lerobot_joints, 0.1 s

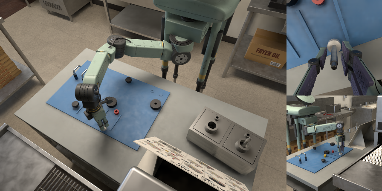R joints 57 105 -82 79 -76 101 -135, 779 -153 963, 0 0 -100, 34 94 0, 30. Torso joints 616. Base. Camera 1031 275 1774, -49 -33 -81, -50 86 -5
{"j1.pos": 56.7, "j2.pos": 105.4, "j3.pos": -81.9, "j4.pos": 79.1, "j5.pos": -76.2, "j6.pos": 100.6, "j7.pos": -135.2, "grip.pos": 25, "t1.pos": 615.7, "forward.pos": 0.0, "left.pos": 0.0, "turn_left.pos": 0.0}

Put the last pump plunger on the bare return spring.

{"j1.pos": 56.7, "j2.pos": 105.4, "j3.pos": -81.9, "j4.pos": 79.0, "j5.pos": -76.2, "j6.pos": 100.6, "j7.pos": -135.2, "grip.pos": 0, "t1.pos": 615.7, "forward.pos": 0.0, "left.pos": 0.1, "turn_left.pos": 0.0}
